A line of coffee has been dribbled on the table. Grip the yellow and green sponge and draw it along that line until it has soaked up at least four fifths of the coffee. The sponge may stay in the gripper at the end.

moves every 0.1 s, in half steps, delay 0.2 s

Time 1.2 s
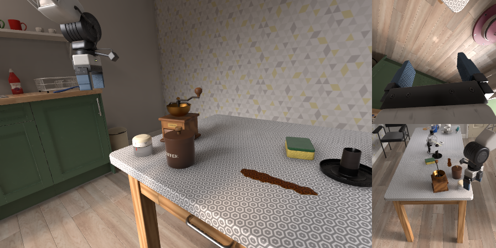C516 R415511417500600500505500400094e382379287

hold
R508500497500498500500
R521500491500496500500
R540502481500490500500
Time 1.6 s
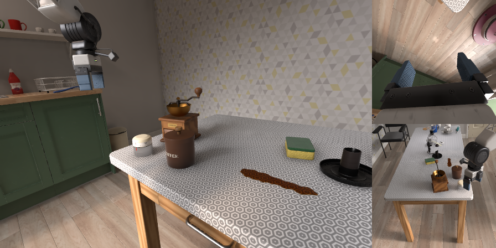C516 R415511416500600500505500400094e382379287

R559504470500484500500
R578506462500480500500
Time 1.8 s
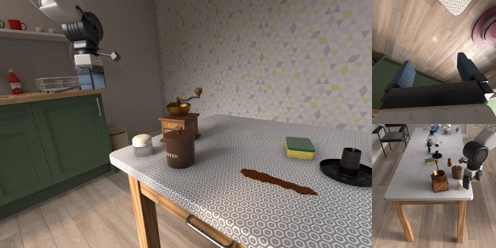C516 R418511415500600500507500400094e383379287

R593506455500480500500
R600508452500480500500
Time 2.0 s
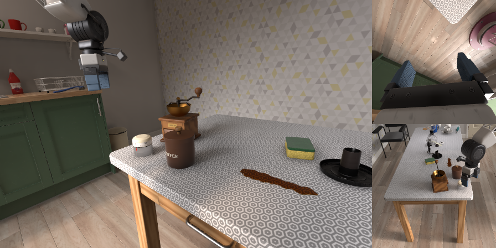C516 R425511412500600500514500401094e385379285

R604508450500480500500
R604508450500480500500
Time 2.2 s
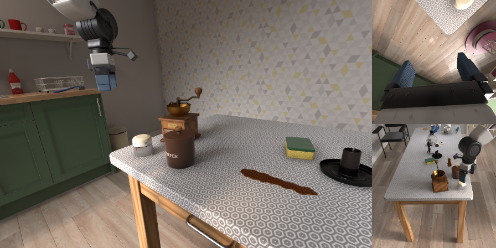C516 R435512407500600500521500402094e389378283

R604506450499480498500
R605506452499480498500
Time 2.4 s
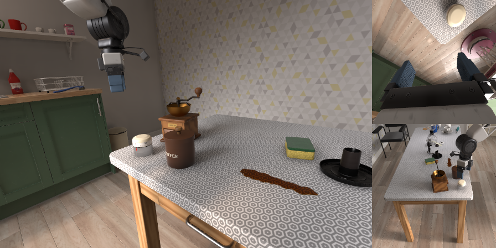C516 R446513402499600500528500404094e393378281

R605506452500480500500
R604506450500480500500
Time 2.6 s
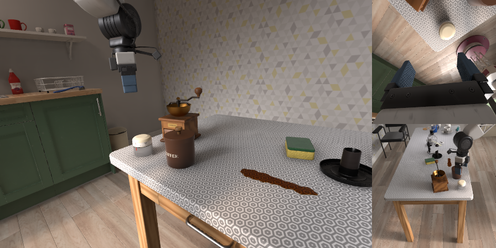C516 R457513396500600500535500406094e397378279

R604506450499480498500
R604508450499480498500
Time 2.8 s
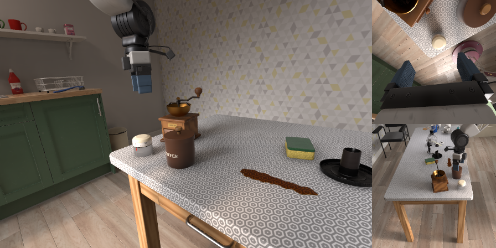C516 R468514391499600500542500409094e402379278

R602508451500480500500
R602506451500480500500
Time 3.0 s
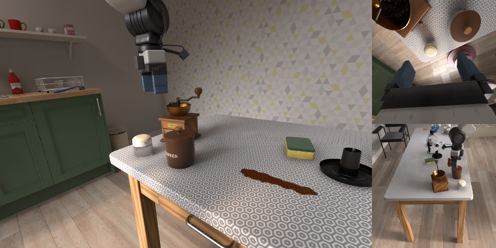C516 R479515386500600500549500413094e407379276

R604506450502480499500
R604506450501480497500
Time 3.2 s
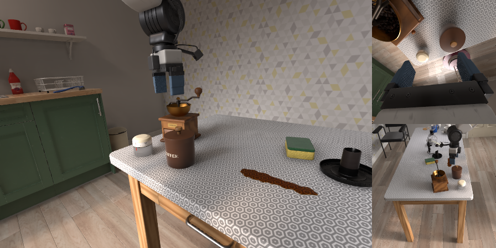C516 R490516381499600500555500417094e412381275

R604508450499480498500
R603508453500480500500
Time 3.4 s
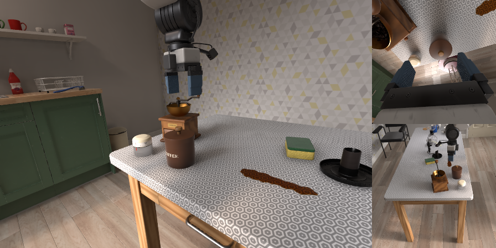C516 R501516375500600501561501421094e417382274

R604510455500480500500
R604516457499480498500
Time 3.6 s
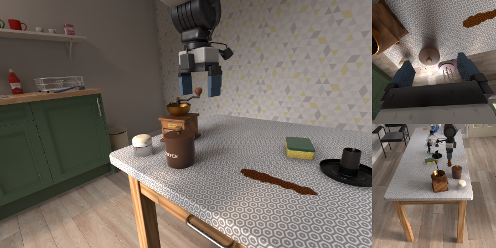C516 R512517370500600500567500426094e422383272

R607522462499480498500
R607526470500480500500
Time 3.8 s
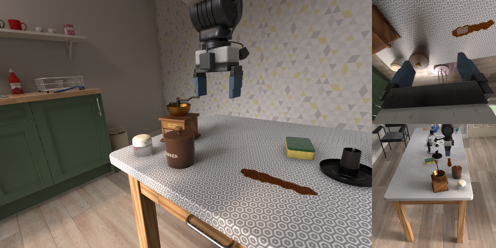C516 R523518365500600500573500431094e428385271

R607534477500480500500
R605542485500480500500
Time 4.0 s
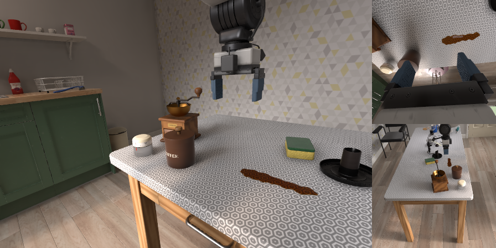C516 R535521362500600500578500437094e434389271

R603550492499480498500
R598556500499480498500
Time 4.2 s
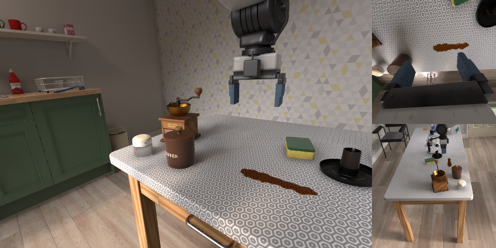C516 R546524359500600500582500443094e441393272

R597560508502480499500
R587560515502484499500
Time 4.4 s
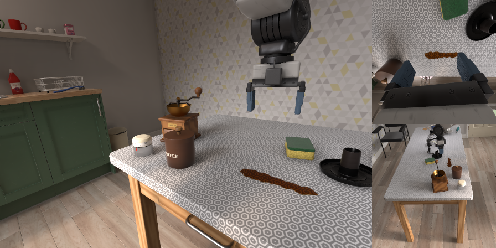C516 R557530359500600500586500449094e449400274

R574556518
R557546517499496498500
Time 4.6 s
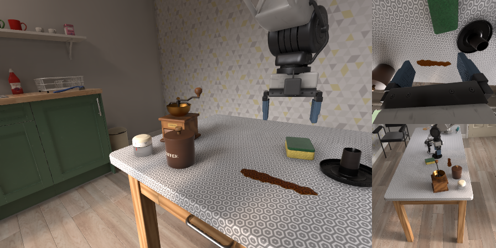C516 R567536360500600500590501455094e457407277

R542538516
R528526513
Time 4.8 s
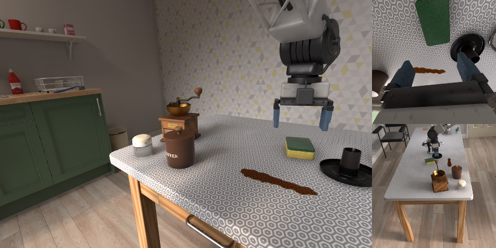C516 R574542362500600500590500457094e463414280

R517518508
R509508503
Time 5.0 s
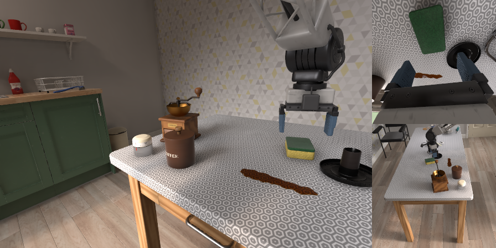C516 R578545363500600499591500458094e467420282

R503504501
hold
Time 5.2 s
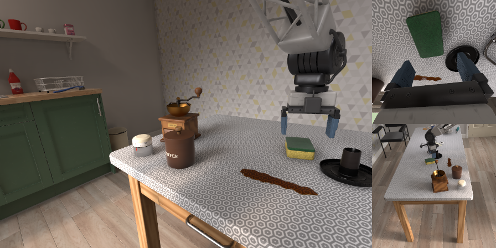C516 R580547364500600500591500458094e469422283

hold
R502506506
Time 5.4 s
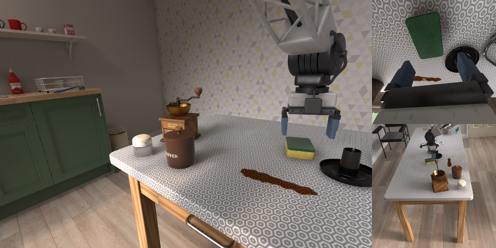C516 R580547364500600500591500458094e469422283

R502514513
R504526524
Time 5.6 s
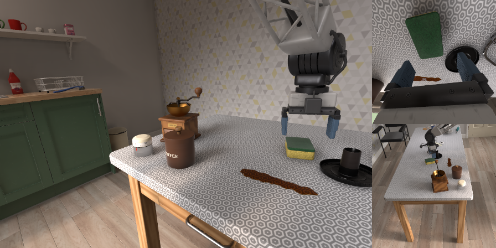C516 R580547364500600500591500458094e469422283

R507534532503500501500
R506542530
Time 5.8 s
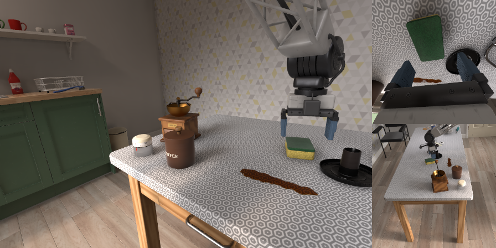C516 R580549366500600500591500458094e470424284

R506540523
R504534517
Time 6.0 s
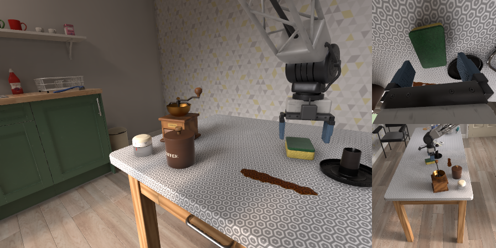C516 R581553369500600500591500458094e471427286

R503528508500500500460
R502518503500500500460
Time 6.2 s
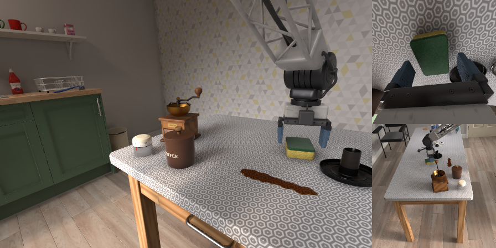C516 R582557371500600501591500458094e472431288

R500514500500500500460
hold
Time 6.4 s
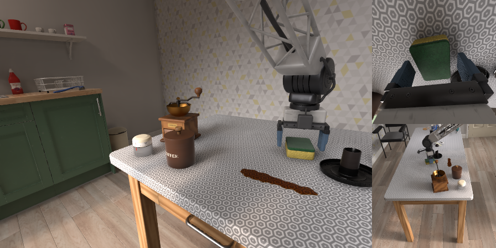C516 R582560372500600501591500458094e473433289

R500502500500500500460
R500500500500500500473
